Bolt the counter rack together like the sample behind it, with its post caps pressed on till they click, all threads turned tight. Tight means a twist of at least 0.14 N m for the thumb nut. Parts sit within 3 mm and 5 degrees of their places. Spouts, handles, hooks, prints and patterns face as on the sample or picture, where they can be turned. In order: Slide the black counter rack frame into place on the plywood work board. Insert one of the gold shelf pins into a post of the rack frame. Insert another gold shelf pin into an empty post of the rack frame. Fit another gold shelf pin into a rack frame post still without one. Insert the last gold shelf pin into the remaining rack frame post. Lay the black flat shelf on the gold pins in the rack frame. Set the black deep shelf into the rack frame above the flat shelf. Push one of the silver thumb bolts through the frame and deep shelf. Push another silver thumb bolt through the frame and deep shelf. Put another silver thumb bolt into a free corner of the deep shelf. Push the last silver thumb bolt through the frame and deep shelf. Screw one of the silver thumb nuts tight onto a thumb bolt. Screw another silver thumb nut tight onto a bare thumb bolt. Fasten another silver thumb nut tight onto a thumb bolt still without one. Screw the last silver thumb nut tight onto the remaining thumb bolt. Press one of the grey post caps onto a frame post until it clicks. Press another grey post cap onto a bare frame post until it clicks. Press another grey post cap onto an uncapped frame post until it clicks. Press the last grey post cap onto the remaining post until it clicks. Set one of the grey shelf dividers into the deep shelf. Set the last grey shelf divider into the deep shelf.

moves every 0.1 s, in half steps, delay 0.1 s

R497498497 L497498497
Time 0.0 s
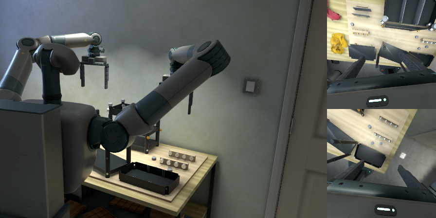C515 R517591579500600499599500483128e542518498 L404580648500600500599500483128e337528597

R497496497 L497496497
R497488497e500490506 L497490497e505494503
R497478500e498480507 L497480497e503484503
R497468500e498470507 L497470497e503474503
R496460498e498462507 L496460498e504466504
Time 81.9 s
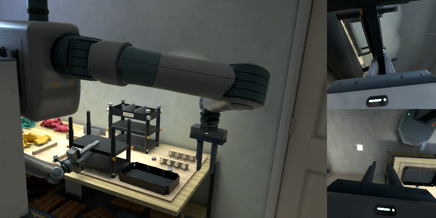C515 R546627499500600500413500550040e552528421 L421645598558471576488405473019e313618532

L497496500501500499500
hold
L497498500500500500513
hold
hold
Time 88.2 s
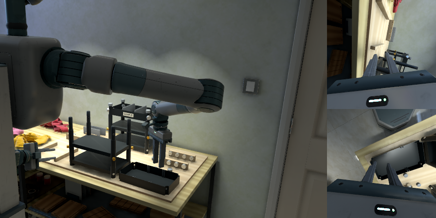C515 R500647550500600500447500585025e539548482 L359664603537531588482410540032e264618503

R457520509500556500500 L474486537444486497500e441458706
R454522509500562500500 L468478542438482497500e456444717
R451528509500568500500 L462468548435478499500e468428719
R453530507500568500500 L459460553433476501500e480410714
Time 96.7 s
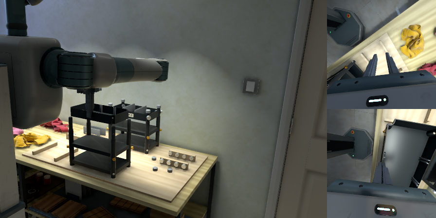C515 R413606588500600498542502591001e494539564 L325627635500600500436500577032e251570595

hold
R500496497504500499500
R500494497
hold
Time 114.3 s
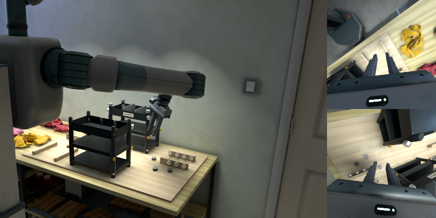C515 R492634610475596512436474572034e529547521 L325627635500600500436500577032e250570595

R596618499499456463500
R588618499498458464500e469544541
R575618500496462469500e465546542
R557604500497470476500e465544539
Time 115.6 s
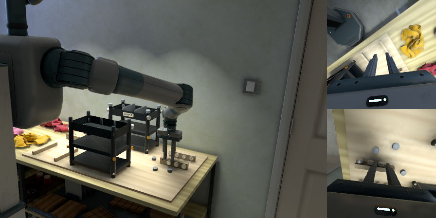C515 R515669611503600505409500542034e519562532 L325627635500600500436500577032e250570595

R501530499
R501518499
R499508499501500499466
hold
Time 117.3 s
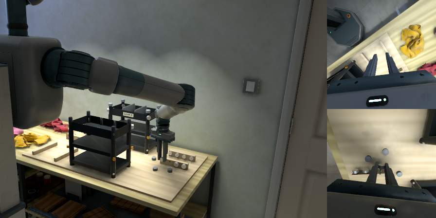C515 R503666608503600506422498563023e521560530 L325627635500600500436500577032e250570595

R391396558500570506500
R391402561500572506500e455462575
R389406562501572504500e448464579
R386412562500572503500e437468583
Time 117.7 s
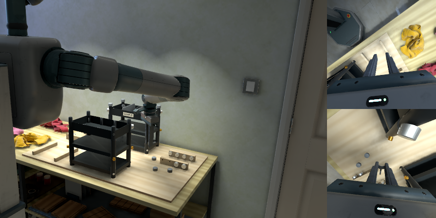C515 R484648618502600504456497590023e515553541 L325627635500600500436500577032e250570595

R383418562500574503500e431474581
R383424562498574504500e422474584
R382430560498574504500
R381438559500572503500
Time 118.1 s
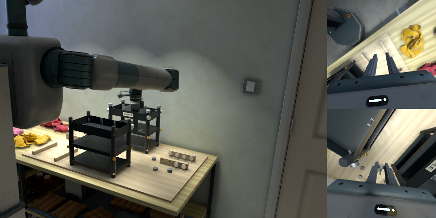C515 R463633629502600503499497600023e504547555 L325627635500600500436500577032e250570595

R378444559500572503500
R375450556501572501500
R371458554501574501500e387486566
R366466551501574501500e378488564
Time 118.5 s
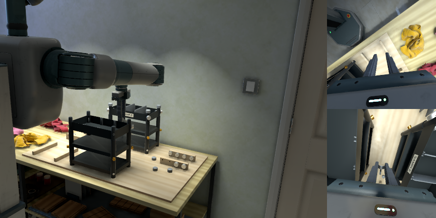C515 R442623640501600501542499591023e487544568 L325627635500600500436500577032e250570595

R360476545500572503500e369494558
R354488537500572503500e363504551
R353502525500566503500e363512542
R359514511501560501500e374516533
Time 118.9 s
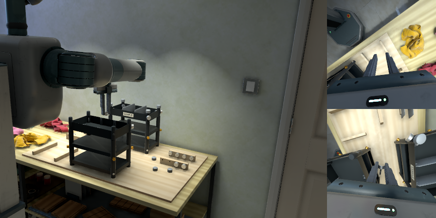C515 R417619648501600500577500563023e465543578 L325627635500600500436500577032e250570595

R387520497501544501500e405514520
R421520487501530501500e436518512
R460512488
hold
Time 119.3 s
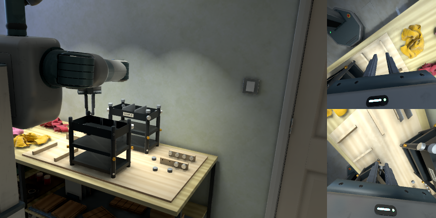C515 R395622649501600500593500537023e447545582 L325627635500600500436500577032e251570596

R497500494500502500500
hold
hold
hold
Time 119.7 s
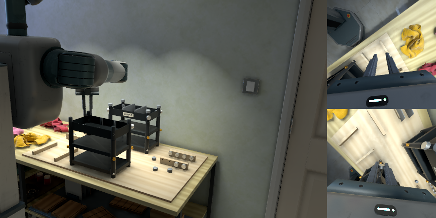C515 R393623648500600499594500535023e446546582 L325627635500600500436500577032e251570595

R503498495
R505498493
R506498489
R506496486
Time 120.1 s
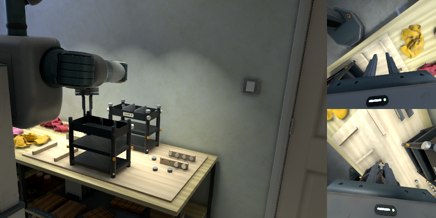C515 R393623648500600500594500535023e446546582 L325627635500600500436500577032e251570595

R505496485
R504496483
R504498483
R507498483
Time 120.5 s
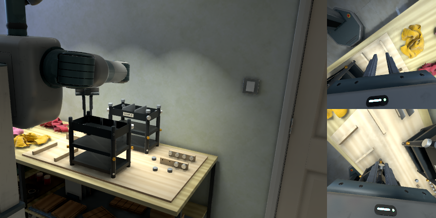C515 R394623646500600500594500535023e449546581 L325627635500600500436500577032e251570595

R507498483
R507498483
R505498482
R507498483
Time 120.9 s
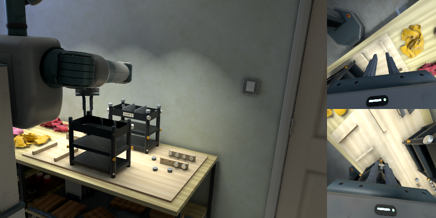C515 R395623644500600500594500535023e452546581 L325627635500600500436500577032e251570595

R507498483
R505498482
R504496483
R504496486
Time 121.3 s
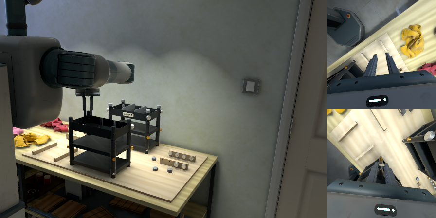C515 R396623641500600500594500535023e455547580 L325627635500600500436500577032e251570595

hold
hold
hold
R500498497500500500511
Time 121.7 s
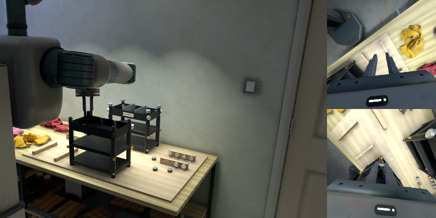C515 R396623640500600499594500535023e456547580 L325627635500600500436500577032e251570595

hold
hold
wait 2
R500490503
R498478510
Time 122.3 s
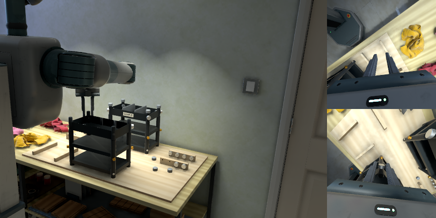C515 R396623640500600499594500535034e456547580 L325627635500600500436500577032e251570595

R506466519500502500500
R519462524500506500500
R552466525500510500500
R588472523503514500500e540478494
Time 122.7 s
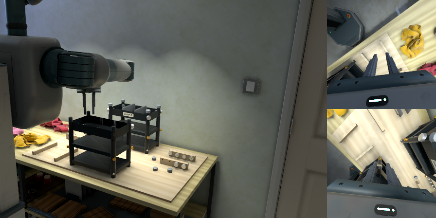C515 R398618644500600499595500533034e454544581 L325627635500600500436500577032e251570595

R624482515503518500500
R643494503503518500500
R649508490501518499500
R648518480501516499500
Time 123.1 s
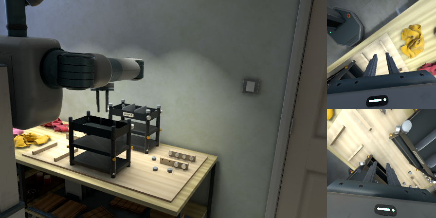C515 R419616647500600500597500523034e466541578 L325627635500600500436500577032e251571596

R645526470501516499500e596514451
R642532461501518499500e595514447
R640538455501518499500e592518441
R639544451500518500500e587522438
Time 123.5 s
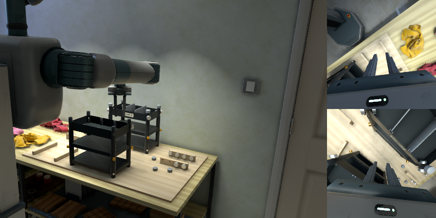C515 R445620643501600501599499512034e484543570 L325627635500600500436500577032e250570595

R636548448501518501500
R633552445503518500500
R629554440501520499500
R625556439501520499500e565528428
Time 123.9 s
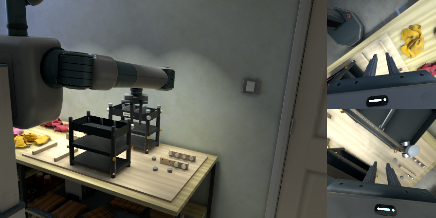C515 R469630635501600502600499501034e501548558 L325627635500600500436500577032e250570595

R624560437501520499500e559526428
R622564436503522500500e555528429
R621568434503522500500e549532429
R620570433503524500500e543534429
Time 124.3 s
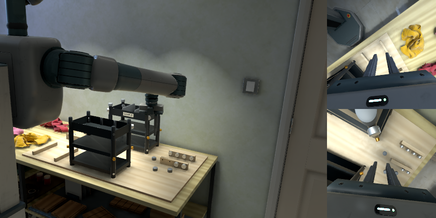C515 R491641624502600503599499488034e513552545 L325627635500600500436500577032e250570595

R617572433503526500500e536532435
R613576434503526500500
R605580438503528500500
R597584443503528500500
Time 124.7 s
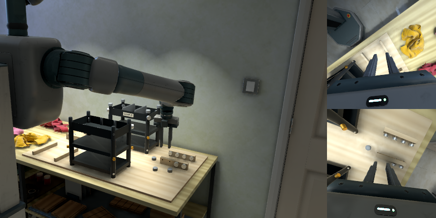C515 R512654613502600504596499473034e521558532 L325627635500600500436500577032e250570595

R575576454503526500500
R548564470503520500500
R525540483501512499500
R510518493501506499500
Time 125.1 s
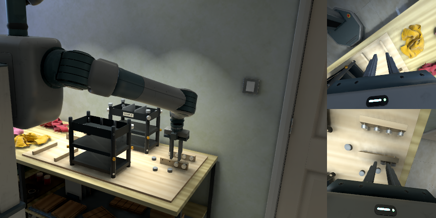C515 R524667606502600505591501459034e522565525 L325627635500600500436500577032e250570595

hold
hold
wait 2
R499510499
R499522499
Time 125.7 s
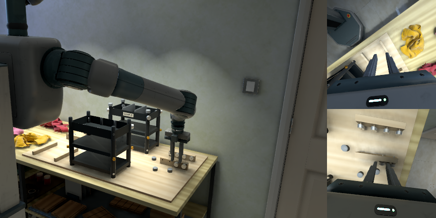C515 R525669606502600506591500458034e522567524 L325627635500600500436500577032e250570595

R499532496
R500530497
R500520497
R499508499500500500466
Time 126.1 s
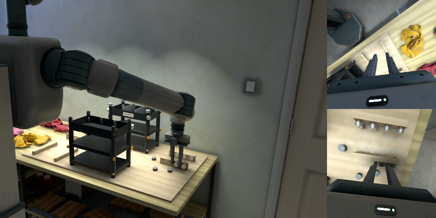C515 R525674606502600505591500458034e521569525 L325627635500600500436500577032e250570595

hold
hold
hold
R499498496
R495500486
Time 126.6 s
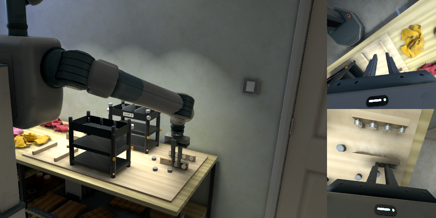C515 R525675606502600505591500458023e520570526 L325627635500600500436500577032e250570595

R487500474
R484500464e515492475
R480496459
R475474466500504500500
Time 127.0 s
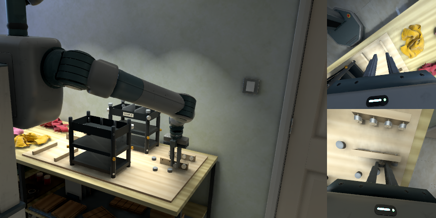C515 R523675603503600505591500458023e522570522 L325627635500600500436500577032e250570595

R467444476500508500500
R450408480499512501500
R433386477499516501500
R418374472498518504500e525442480
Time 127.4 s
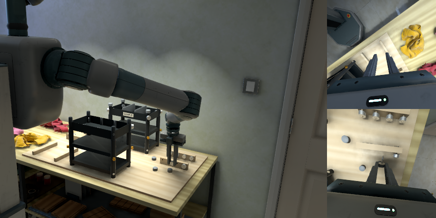C515 R518667598503600506589500454023e526565517 L325627635500600500436500577032e250570595

R411372470498518504500
R403376469498520504500
R395382470497520503500
R388388469497520503500
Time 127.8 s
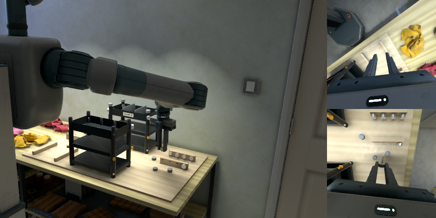C515 R503645593503600505583501444023e531555513 L325627634500600500436500577032e250570595

R384392470497520503500e496460531
R378400469497520503500e491464541
R374404471497520503500e483466556
R367412472497520503500e475472568
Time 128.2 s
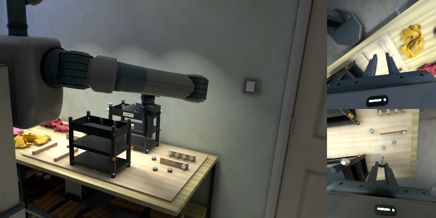C515 R483626588503600504575501434023e531548517 L325627635500600500436500577032e250570595

R363418473497522503500e467470580
R358426477497522503500
R354434478497522503500
R349444482497522503500
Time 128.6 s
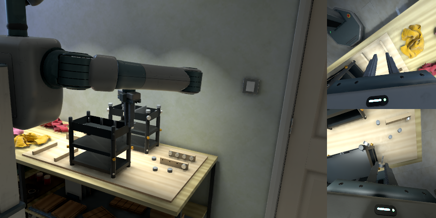C515 R460612583502600503566501425023e525543530 L325627635500600500436500577032e250571595

R348454486497522503500
R345464492498520504500
R343476496498520504500
R344488503500520503500
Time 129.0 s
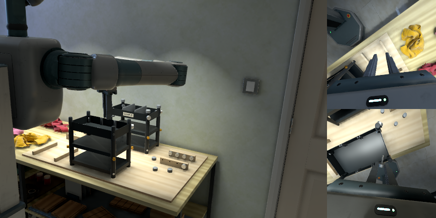C515 R433603581502600502556500417023e510540550 L325627635500600500436500577032e250571596

R345502510499520501500
R347516519500520503500
R350530527500518503500
R358546539500516503500
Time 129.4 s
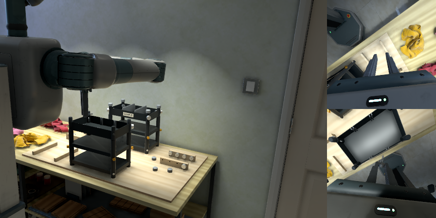C515 R405603582501600500545499411023e487541568 L325627635500600500436500577032e251571596

R367558547500512503500e371536551
R382570557501510501500
R400576560503508503500
R429570556
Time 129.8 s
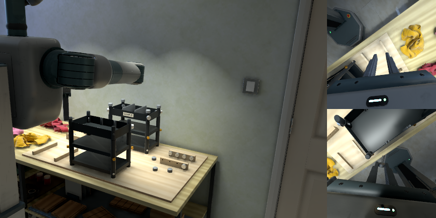C515 R380612590501600499537498407023e463547578 L325627635500600500436500577032e251570596

R455554543
R480532526503502500500
hold
hold
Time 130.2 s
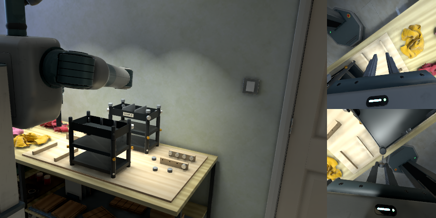C515 R370623598500600499535499406023e452553580 L325627635500600500436500577032e251570596

hold
hold
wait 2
R504498499
hold
